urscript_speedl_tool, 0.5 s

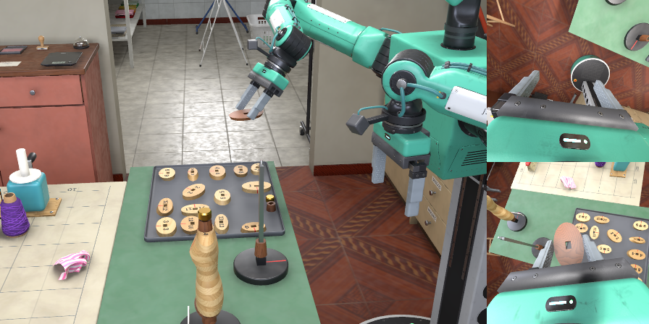R 4 537 1411, -58 76 -28, -44 0 90, 58. L 256 487 879, 0 100 0, -26 0 97, 110. Base. Camera 1714, 0 44 90, 100 1 0

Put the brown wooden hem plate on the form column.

speedl(in_tool([0.054, -0.164, 0.032, 0.63, 0.00, -0.75]), a=5) # right
rq_move(163) # right
speedl(in_tool([0.001, -0.001, 0.000, 0.00, 0.00, 0.00]), a=5) # left
rq_move(0) # left
set_base([0.000, 0.000, 0.000])
